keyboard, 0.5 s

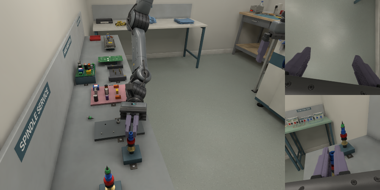R -34 422 443, -5 13 -99, -100 -1 5, 13. L 467 231 605, -2 100 -2, -98 -2 21, 94. Base. Camera 1436, 1 53 85, 100 -1 0

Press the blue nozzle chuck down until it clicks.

R> a2 r20 s11 k4 x12
